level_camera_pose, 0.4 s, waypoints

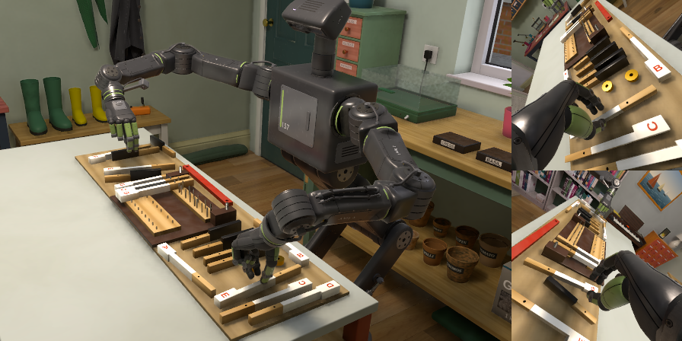R -343 556 1436, 11 98 -17, 45 -20 -87, 19, tips 15 30 124, 24 64 126, 6 63 125, -10 41 66, -22 39 59. L 30 627 915, 1 100 -1, 63 -1 -78, 15, tips 15 -32 124, 23 -62 125, 6 -62 125, -10 -40 66, -22 -39 59. Base. Camera 675, 1 40 92, 100 -4 0
R414639609511598483545480413019t500500500i500500500m500500500r500500500l500500500 L507657479501600499563499422015t500500500i500500500m500500500r500500500l500500500 B500500500

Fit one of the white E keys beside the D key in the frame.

L507661479501600499563499422015i500500499
